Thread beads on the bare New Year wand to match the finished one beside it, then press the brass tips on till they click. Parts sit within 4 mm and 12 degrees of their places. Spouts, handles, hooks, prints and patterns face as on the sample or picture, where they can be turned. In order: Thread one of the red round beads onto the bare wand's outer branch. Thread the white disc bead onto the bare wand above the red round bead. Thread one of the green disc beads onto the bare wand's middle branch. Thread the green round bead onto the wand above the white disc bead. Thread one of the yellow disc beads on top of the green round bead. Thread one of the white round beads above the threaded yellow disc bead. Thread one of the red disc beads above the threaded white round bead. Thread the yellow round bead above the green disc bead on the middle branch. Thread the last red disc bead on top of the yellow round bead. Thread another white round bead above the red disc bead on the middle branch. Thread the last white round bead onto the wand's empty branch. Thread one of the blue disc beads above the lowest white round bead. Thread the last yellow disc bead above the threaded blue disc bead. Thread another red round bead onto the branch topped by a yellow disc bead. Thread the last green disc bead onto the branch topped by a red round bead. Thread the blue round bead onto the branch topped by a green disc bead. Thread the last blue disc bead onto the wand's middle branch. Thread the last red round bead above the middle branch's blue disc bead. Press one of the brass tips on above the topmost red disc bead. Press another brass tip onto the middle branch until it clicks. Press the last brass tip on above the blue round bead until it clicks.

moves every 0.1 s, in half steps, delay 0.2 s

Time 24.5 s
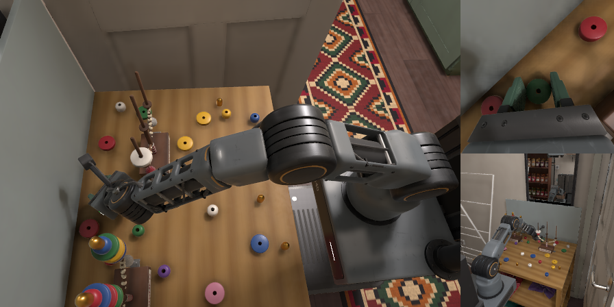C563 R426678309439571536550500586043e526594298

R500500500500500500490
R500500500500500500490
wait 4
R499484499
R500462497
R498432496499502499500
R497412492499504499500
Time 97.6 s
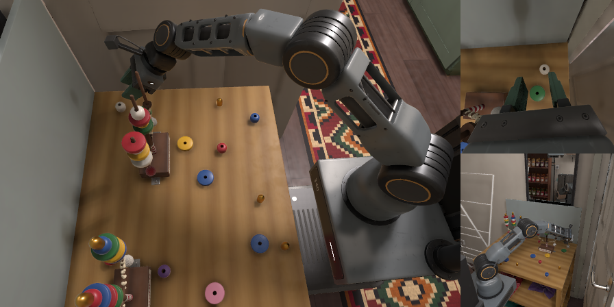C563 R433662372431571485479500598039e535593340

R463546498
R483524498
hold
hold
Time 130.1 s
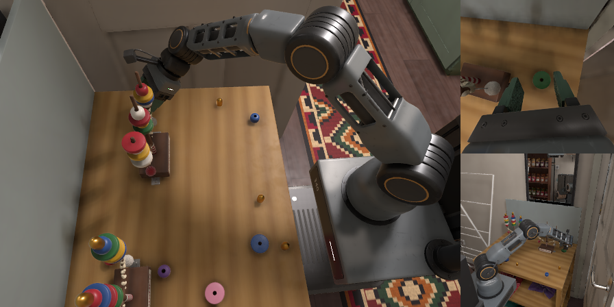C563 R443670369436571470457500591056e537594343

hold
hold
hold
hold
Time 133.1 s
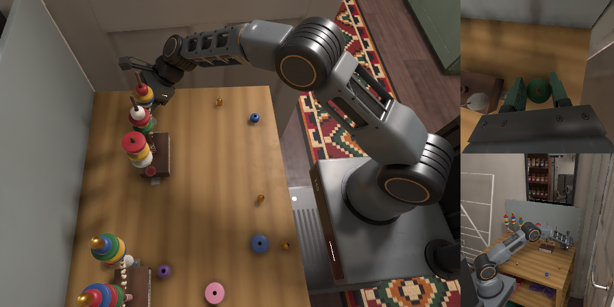C563 R444667370436570470458500591042e538591343

R536404515
R536404506
R537406493
R536404482
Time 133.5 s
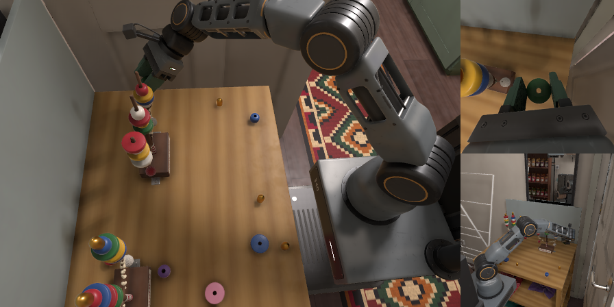C563 R451646373436570470458500591042e547579341

R535408467
R529414455
R520418444
R511424442
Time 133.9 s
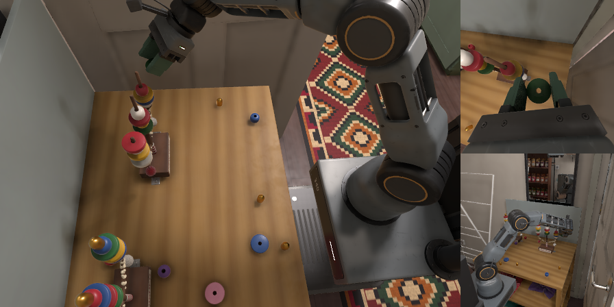C563 R459627367436570470458500591042e556567334

R503442450
R499462463
R497482480500502500500
hold
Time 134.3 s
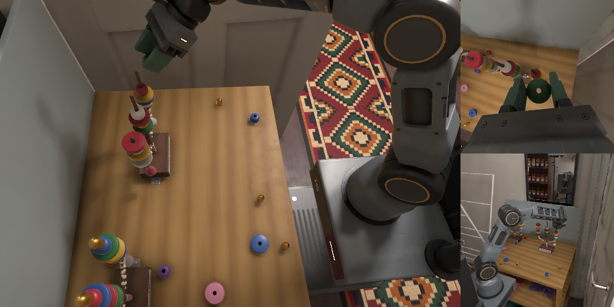C563 R460614357436570470458500591042e562561327

R500500500500500500500
hold
hold
hold
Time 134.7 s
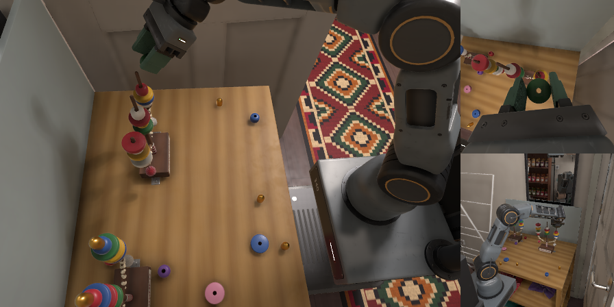C563 R460614356436571470458500591042e562561326

R481500493
R466500484
R461502483
R471502487
R483504492
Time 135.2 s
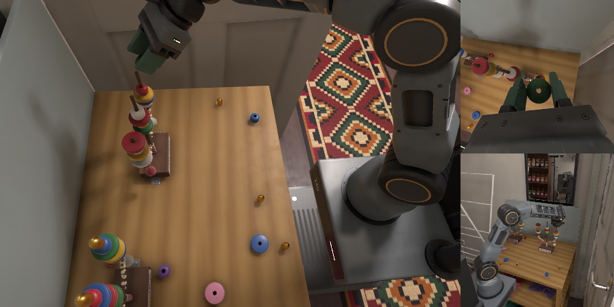C563 R455614354436571470458500591042e559563327

R490508496
R496512499
R500520500
R500530500
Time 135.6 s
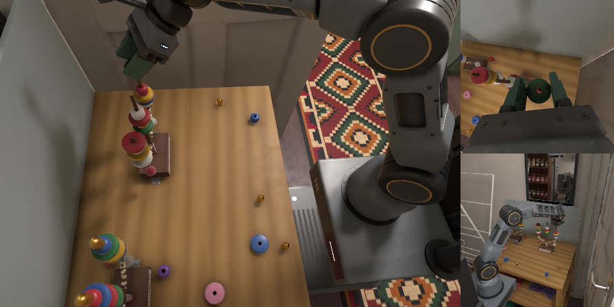C563 R452615352436571470458500591042e557564327

R500538500
R500540500
R501536501
R501528501
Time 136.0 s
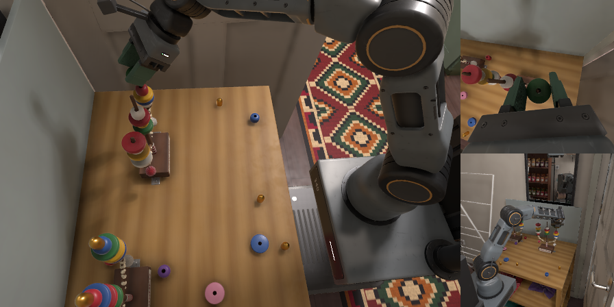C563 R452622352436571470458500591042e556565327

R500520500500500500511
R500512500
R500504500
hold
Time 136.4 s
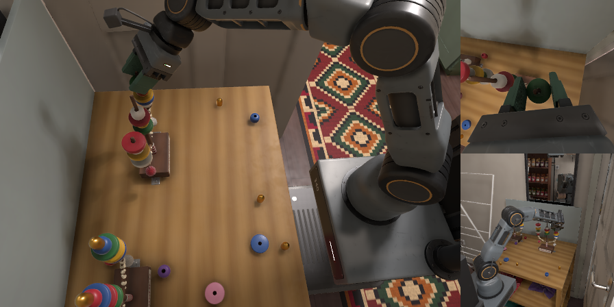C563 R452627352436571470458500591042e555566328

hold
hold
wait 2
R516498507
R537498516
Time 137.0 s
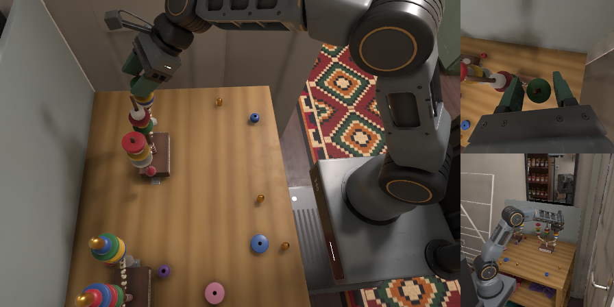C563 R452627353436571470458500591053e555566328

R566504527
R586514532500502500487
R594528529
R597538523
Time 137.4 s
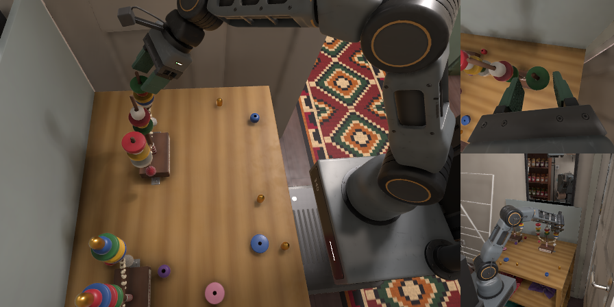C563 R461628356435570470458500591053e562562328

R594548518500502497500
R592554516500504497500
R589560513500504500500
R587564511500504500500
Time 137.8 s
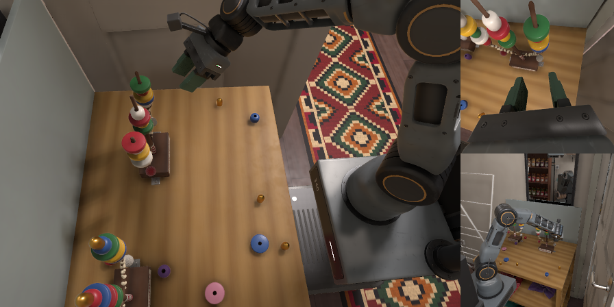C563 R481636361435571472460500592040e571558327

R584562511
R584564508501504499500
R582566509500504500500
R582570509499504499500
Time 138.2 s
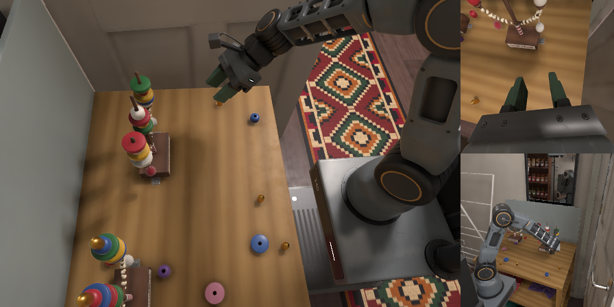C563 R500649363434570474462500593040e575557329

R578570508499504499500
R569570505
R548560505501502499500
R527548504
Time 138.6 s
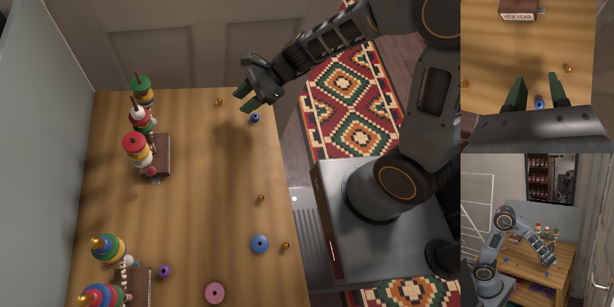C563 R517663365433570475466500594040e576559337

R510526501
R503510500
hold
hold
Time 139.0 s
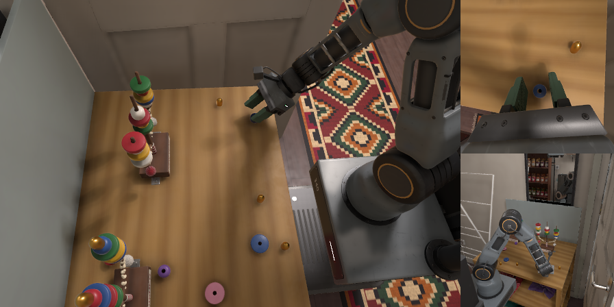C563 R522672365433571476466500594040e575562341

hold
R500520500
R501540501
R501536501
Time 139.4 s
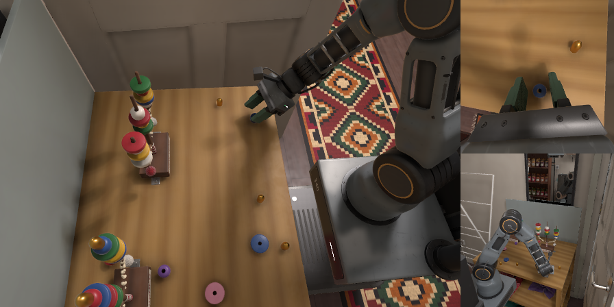C563 R522673365434571476466500594040e575563342

R501518501
R500506500
hold
hold
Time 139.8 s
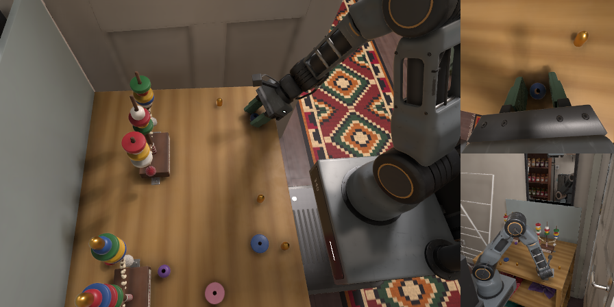C563 R522678365434571476466500594040e572566346

R500500500500500500460
hold
hold
hold
hold
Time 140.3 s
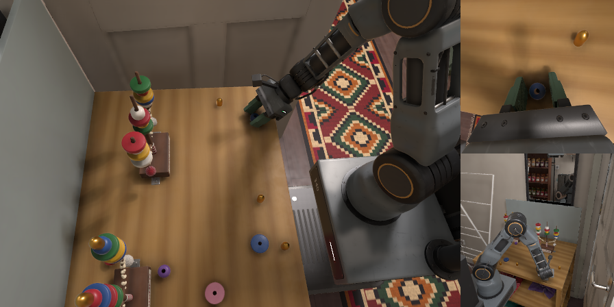C563 R522678365434571476466500594034e572566346

hold
hold
hold
R496480499
R487458496
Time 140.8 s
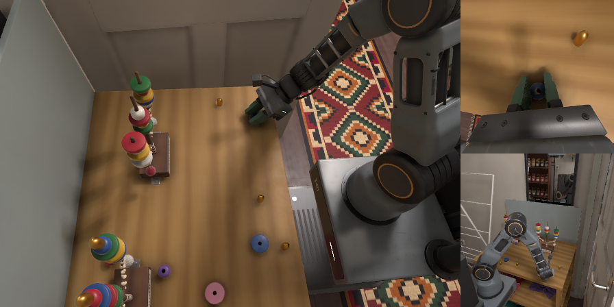C563 R522678365434571476466500594025e572566346

R466436492500498500500
R445424491
R428418489500498500500
R422418486500496500500
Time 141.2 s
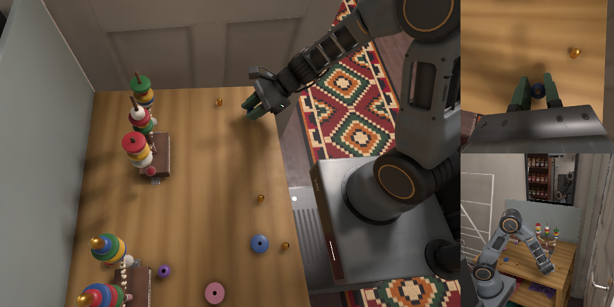C563 R515667364434571476465500594025e574560337

R419420486
R420422488499496501500
R419424486
R419428486499498501500
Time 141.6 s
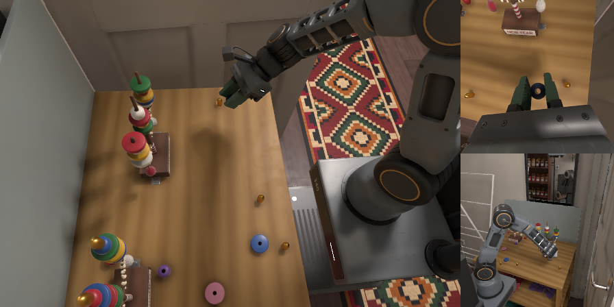C563 R499650362435571474463500593025e574557329

R416426486500498500500
R416426486501496501500
R416426486
R418428488499498501500
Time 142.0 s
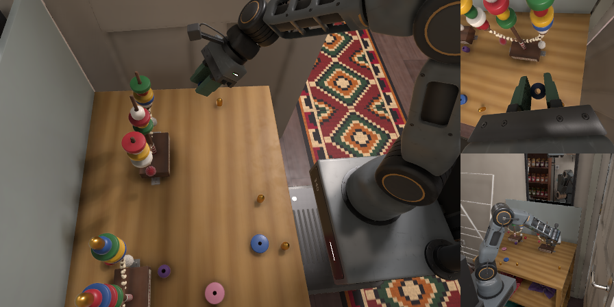C563 R481634359435571473461500592025e571557326

R418426488499496501500
R420430488
R436442489500498500500
R456460491
